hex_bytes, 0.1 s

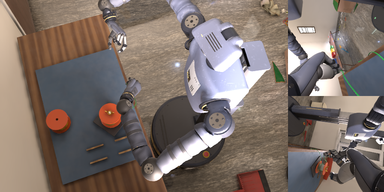R -130 1345 783, -28 53 -80, 93 -8 -37, 37, tips 15 21 124, 24 72 126, 6 73 126, -10 40 66, -22 39 60. L -62 1441 629, -42 65 64, -83 1 -55, 0, tips 17 -47 124, 25 -51 126, 7 -47 126, -10 -43 56, -22 -41 51. Base. Camera 2355, 1 93 36, 100 -1 0

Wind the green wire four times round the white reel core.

8008008008008008009F980080080080080080080080080080080080080080080078B89688B7B4855799FFF800800800800800800800800800800800800800800800800800800
